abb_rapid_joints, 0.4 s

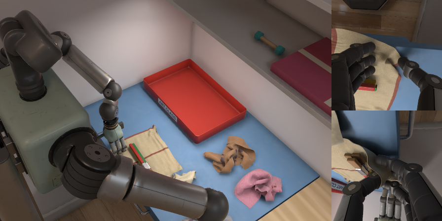R joints 59 36 -124 115 -2 -36 -46, 331 6 32, 24 53 -81, -97 14 -20, 0, tips 0 -4 142, 23 -8 143, 0 9 150, -23 -7 143. L joints 58 46 -102 112 -63 -33 59, 344 197 23, 0 -2 -100, 3 100 -2, 37, tips 0 28 145, 23 -27 146, 0 -26 147, -23 -27 147. Torso joints 871. Base. Camera -92 -763 1349, 41 55 -73, 81 -59 1
T_ROB_R: MoveAbsJ [59.0,35.7,-124.1,114.9,-1.7,-36.3,-46.0], vmax, fine, tool0;
T_ROB_R: g_MoveTo 0.0;
T_ROB_R: Set_thumb [0.0,-3.5,142.3];
T_ROB_R: Set_index [23.0,-7.9,143.1];
T_ROB_R: Set_middle [0.0,9.4,150.4];
T_ROB_R: Set_ring [-23.0,-6.7,142.9];
T_ROB_L: MoveAbsJ [58.2,45.7,-101.9,112.3,-63.1,-32.8,58.6], vmax, fine, tool0;
T_ROB_L: g_MoveTo 36.8;
T_ROB_L: Set_thumb [0.0,28.1,145.1];
T_ROB_L: Set_index [23.0,-26.8,146.4];
T_ROB_L: Set_middle [0.0,-26.4,146.6];
T_ROB_L: Set_ring [-23.0,-26.9,146.7];
Set_torso [871.1];
Set_base [0.0,0.0,0.0];

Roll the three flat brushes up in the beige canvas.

T_ROB_R: Set_thumb [0.0,6.6,137.2];
T_ROB_R: Set_index [23.0,-8.0,143.1];
T_ROB_R: Set_middle [0.0,-8.4,142.6];
T_ROB_R: Set_ring [-23.0,-7.0,142.7];
T_ROB_L: MoveAbsJ [57.8,45.6,-102.1,111.6,-62.5,-32.9,57.9], vmax, fine, tool0;
T_ROB_L: g_MoveTo 36.6;
T_ROB_L: Set_thumb [0.0,28.2,144.4];
T_ROB_L: Set_index [23.0,-27.0,146.4];
T_ROB_L: Set_middle [0.0,-26.1,146.5];
T_ROB_L: Set_ring [-23.0,-27.1,146.7];
